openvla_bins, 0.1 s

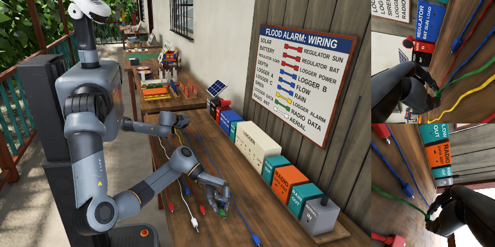R 122 294 816, 16 95 -25, 98 -19 -7, 3, tips 16 33 124, 25 59 125, 6 44 65, -13 42 58. L -29 18 1363, -18 36 91, -87 38 -32, 3, tips 16 -33 124, 25 -60 125, 6 -44 66, -13 -42 58. Base. Camera 1499, -1 -89 -45

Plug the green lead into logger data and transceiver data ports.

132 127 129 128 119 123 0 128 129 127 127 127 127 128 128 128 128 129 127 135 128 127 128 133 130 0 128 127 128 127 129 128 128 128 128 128 128 128 128 128 128
